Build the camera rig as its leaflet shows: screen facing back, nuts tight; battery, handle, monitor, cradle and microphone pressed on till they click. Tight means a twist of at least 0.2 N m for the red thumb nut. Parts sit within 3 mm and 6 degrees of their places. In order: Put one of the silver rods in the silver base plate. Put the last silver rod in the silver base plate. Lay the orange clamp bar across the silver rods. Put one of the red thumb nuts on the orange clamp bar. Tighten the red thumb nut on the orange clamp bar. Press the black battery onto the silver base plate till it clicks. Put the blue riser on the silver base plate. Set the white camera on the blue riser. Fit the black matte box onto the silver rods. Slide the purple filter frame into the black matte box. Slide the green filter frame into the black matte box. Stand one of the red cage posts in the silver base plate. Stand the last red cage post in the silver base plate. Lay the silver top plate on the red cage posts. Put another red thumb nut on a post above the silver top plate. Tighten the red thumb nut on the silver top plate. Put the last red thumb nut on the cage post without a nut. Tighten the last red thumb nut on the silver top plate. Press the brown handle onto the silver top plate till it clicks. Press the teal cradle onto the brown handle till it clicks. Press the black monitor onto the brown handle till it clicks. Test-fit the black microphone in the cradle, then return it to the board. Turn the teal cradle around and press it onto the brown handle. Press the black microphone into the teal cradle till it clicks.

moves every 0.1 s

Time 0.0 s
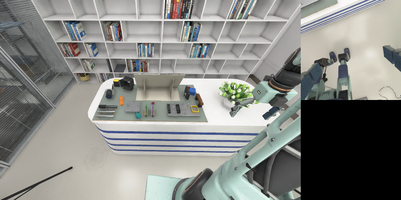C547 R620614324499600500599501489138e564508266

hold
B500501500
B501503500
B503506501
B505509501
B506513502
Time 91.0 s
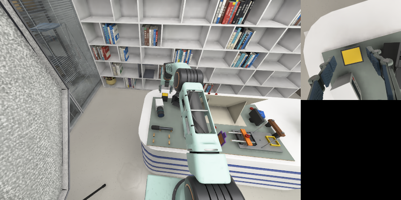C547 R538669433503597525599500488075e540569334

R501507499500501500500
R501516499
R500522499
R500521500
R500519500
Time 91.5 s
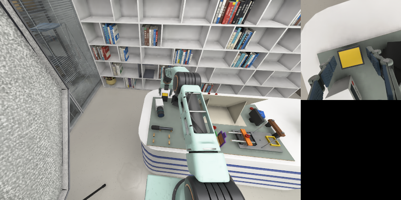C546 R539678433503597525599500487075e540573336

R500517500
R500509501
hold
hold
R500499499500500500468
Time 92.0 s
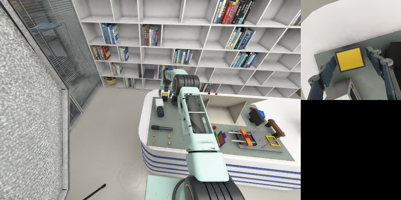C547 R539682433503597525599500487075e540576336

hold
R500500500
hold
hold
hold
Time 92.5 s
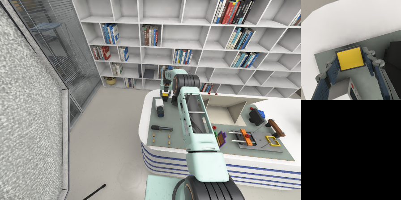C546 R539681433503597525599500487054e540576336

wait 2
R500492500500501500500
R500481500500502500500
R500465501500505501500
R500455499499509501500
R502450496498512501500
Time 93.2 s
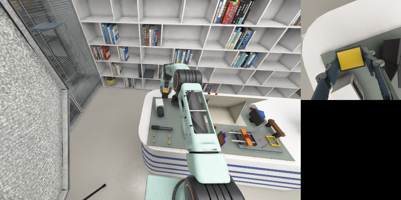C547 R539669433504597524598501479054e539568334

R505449492498513501500
R511453485498513501500
R518458477498513501500
R522463471498513501500
R524467467498513501500
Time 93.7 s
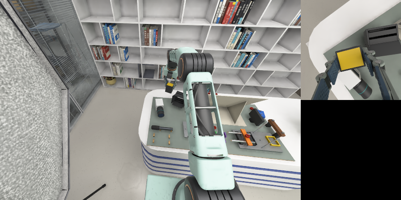C547 R546645423508598520590502456054e540549326

R525470466498512500500
R526469466498512500500
R526469466498512500500
R526469466499513500500
R526469465499513500500
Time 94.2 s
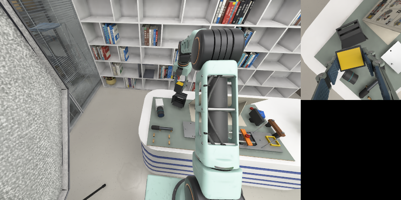C547 R560628404511598516577502436054e543530311

R525469466498512500500
R525469467498512500500
R525469466499512499500
R526469465499512499500
R526470466499513499500
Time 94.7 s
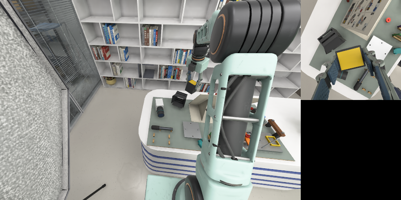C547 R573612385515598512560501420054e544517295

R525474467499513500500
R522480469499512500500
R516493478499511499500
R509506489499509499500
R503508497499505499500
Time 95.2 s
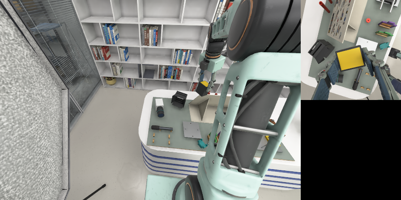C546 R583605372517598507542499409054e545512287

hold
hold
hold
hold
B500498500
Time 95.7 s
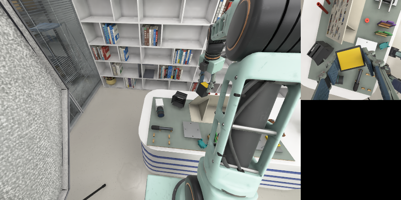C547 R583606372518598507540499409054e545513287

B500496500
B500492500
B500489500
B500486500
B500484500
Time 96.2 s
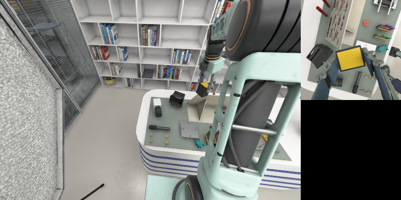C547 R583606372518598507541499409054e544513287

B500481500
B499478500
B499475500
B500473500
B500471500
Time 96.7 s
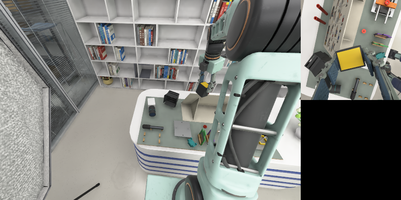C547 R583606372518598507541499409054e543513287

B500468500
B499467500
B499465500
B499464500
B500464500
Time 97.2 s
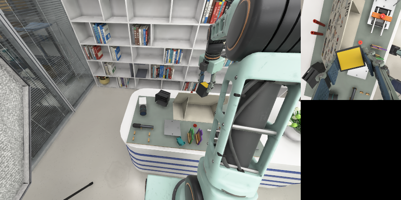C547 R583606372518598507541499409054e543513287

B500463499
B500461499
B499461500
B499461500
B500461500
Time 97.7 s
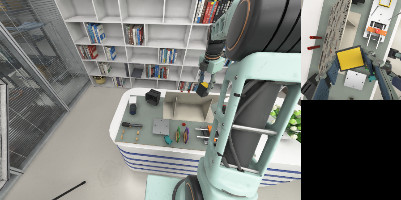C546 R583606372518598507541499409054e543513287

B500462500
B499462500
B499463500
B500463500
B500465500
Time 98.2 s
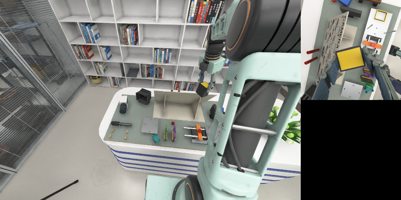C547 R583606372518598507541499409054e543513287

B500468500
B499469500
B499471500
B500472500
B500475500
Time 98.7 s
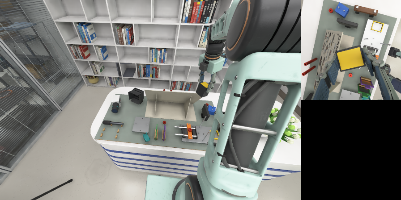C547 R583606372518598507541499409054e543513287

B500478500
B500481500
B500483500
B499486500
B499489500
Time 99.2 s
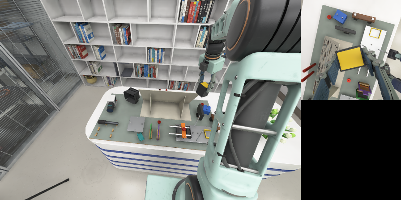C547 R583606372518598507541499409054e544513287

B500493500
B500496500
hold
hold
hold
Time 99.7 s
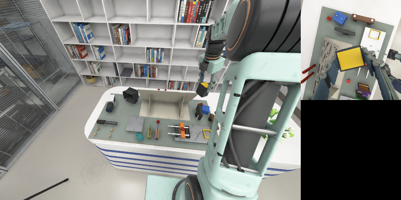C547 R583606372518598507541499409054e545513287

hold
hold
R503501495500506499500
R507505490500511499500
R512518485500511499500
R516533480500510499500
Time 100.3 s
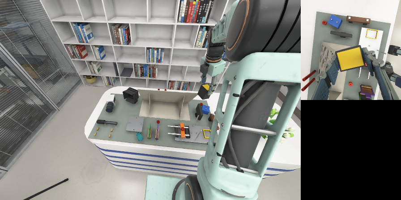C546 R586610368520598504529498404054e545512287

R517542478500509499500
R517543477500508499500
R517545477500507499500
R517545478501507499500
R517546478501507499500
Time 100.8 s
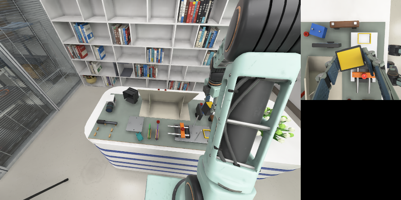C547 R596635356522598502514498401054e547515292

R515544479500506500500
R515546479500507500500
R515546480500507499500
R513544482501508498500
R512542484501510498500
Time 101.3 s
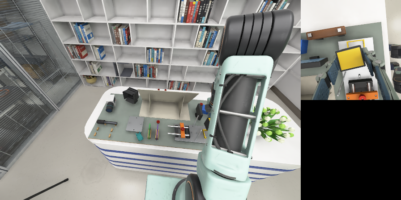C547 R604660345524597499500499400054e551524304

R508531490500509498500
R504521494500507499500
R501509499501504499500
hold
hold
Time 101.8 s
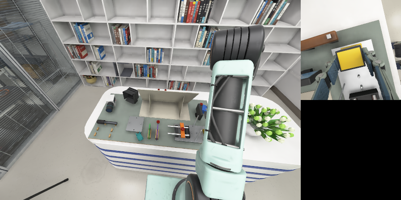C547 R606671342526597497489500401054e552530311

hold
R499500499
R499502499
R499504499
R499505500
R500505500
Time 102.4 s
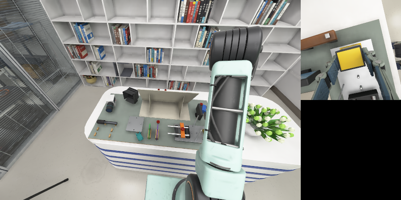C547 R606673341526597497489500401054e552531312

R500505500
R500505500
R500505500
R500505500
R499506500
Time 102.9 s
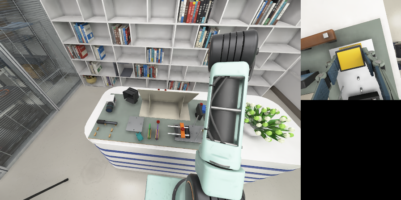C546 R606675341526597497489500401054e553533314

R499506500
R499507500
R500509500
R500509500
hold
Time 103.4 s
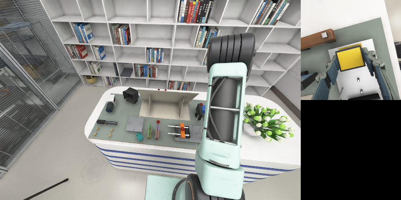C546 R606677342526597497489500401054e553535315

hold
R499502500
R499498500
R499497500
hold
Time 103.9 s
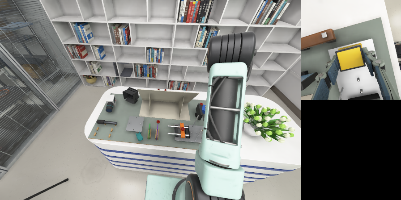C547 R606677341526597497489500401054e553534314

hold
R500499500
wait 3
R500500500500500500514
R500500500500500500511
hold
R499500499
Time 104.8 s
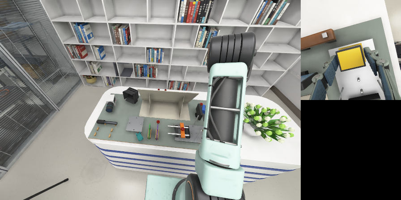C547 R606677342526597497489500401065e553534314

R499496499
R500487500
R500479501499498500500
R500476501498493501500
R500477502496485502503
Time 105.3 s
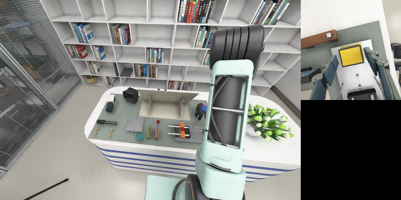C547 R606669342525597497494499400065e552529310

R502484505494476503503
R503489511493470504503
R505492516493468504500
R506492521493467504500
R507494526493467504500
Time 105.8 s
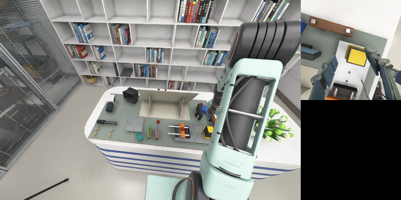C546 R608662349520598498547488413069e561526304

R508495532494467504504
R510496537495468503500
R511497541495468503500
R512498545495467504500
R513499544496467504503
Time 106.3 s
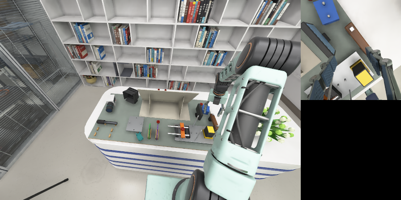C547 R613660369514599497590486459073e574537309

R511501540497466503500
R509503536497466503500
R509504532497467503500
R509507529498467503504
R507509525499466503500
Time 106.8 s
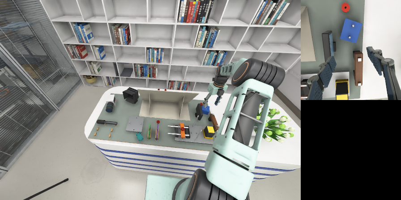C547 R618662388508600498597492522080e584554316

R505511522499466503500
R504512519499466503500
R504514515499466503503
R504517511499466503500
R502518508500468503500
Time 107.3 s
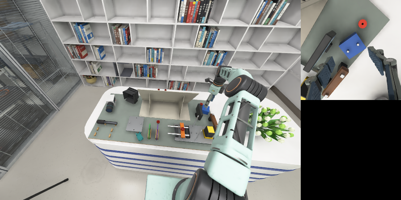C546 R621669398502600499565499576083e589572321

R501516505501473502500
R500511502501481502500
R500505501500491501500
hold
hold
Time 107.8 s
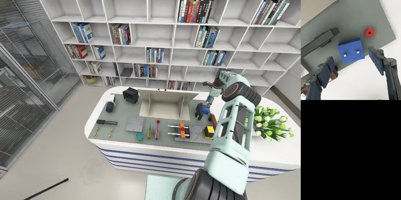C547 R621674399500600499539501592083e590579322

hold
R501507499
R502514499
R502520499
R501521500
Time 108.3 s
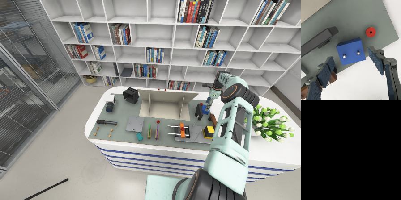C547 R622679399500600499540501592083e590582322

R500519500
R500516500
R500508501
R500503500
R500500500
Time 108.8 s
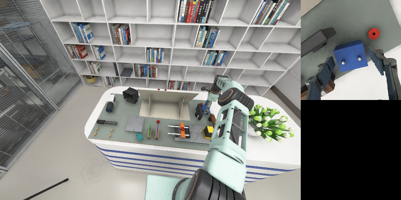C547 R622686399500600499540501592083e590587323

R500500500500500500471
hold
hold
hold
hold
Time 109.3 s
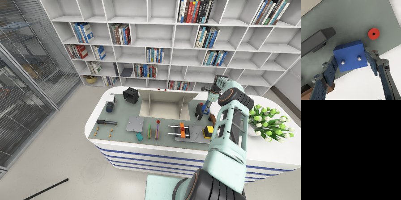C547 R622686399500600499540501592065e590587323

hold
hold
hold
R499490500500501500500
R499479499500504500500
R501463496500512500500
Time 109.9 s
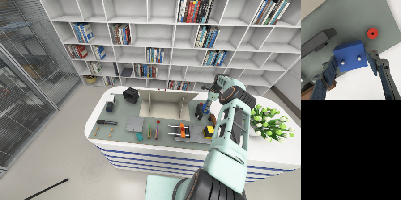C547 R621682399500600499542501591065e590583322

R501455490500519500500
R502452482500523500500e507452481
R503454474500524500500e508451477
R505458467500524501500e503449474
R505463461499523501500e500451471
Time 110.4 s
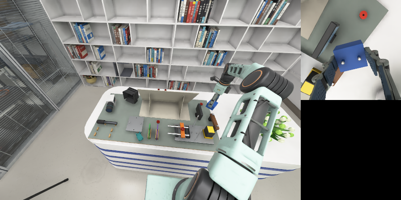C547 R623658388500600500575500566065e592556312

R505469456499521501500
R505473453499520501500
R506476451499518500500
R507479449499516500500
R507481448499515501500
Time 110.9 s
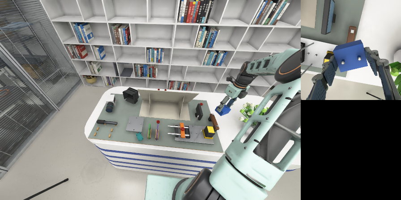C547 R626644362500600500594500534065e590533293

R506483449499516501500
R506487451499520501500
R505493456500522500500
R504501470499521500500
R502505484499518500500
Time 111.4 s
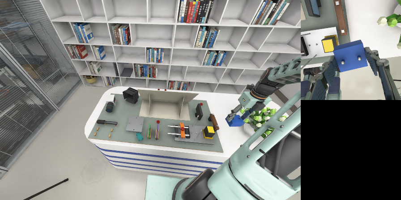C546 R628639338500600500600500498065e584521280

R501505495499510500500
hold
hold
hold
B500501500
B500505500
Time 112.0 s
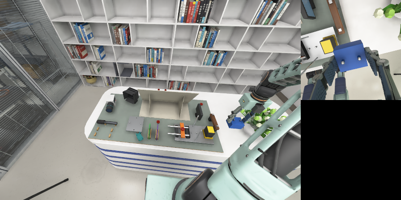C547 R629640336500600499599500489065e583521280

B501511500
B501517500
B501522500
B501527500
B502530500
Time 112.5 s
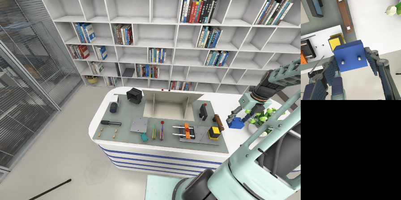C546 R628640336500600499599500489065e583521280

B502533499
B502534499
B501535500
B501535500
B502533500
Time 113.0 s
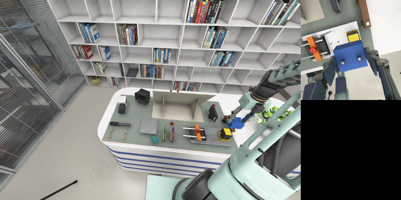C547 R629640336500600499599500489065e584521280

B502531500
B501528500
B501525500
B501520500
B501515500
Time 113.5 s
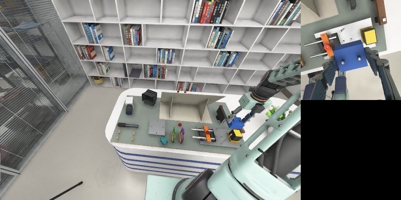C547 R629640336500600499599500489065e584521280

B500509500
hold
hold
hold
hold
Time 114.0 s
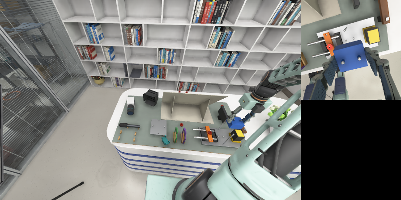C547 R629640336500600499599500489065e583521280

R500500500
R500507500
R500516500
R499527501
R499535502
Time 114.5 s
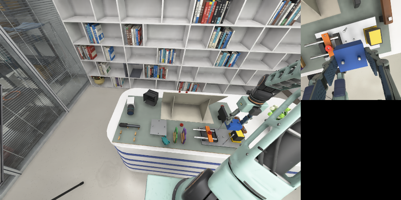C546 R629647337500600499599500489065e586524283

R500541502
R500545502
R500542502501500500500
R499538501
R499528501
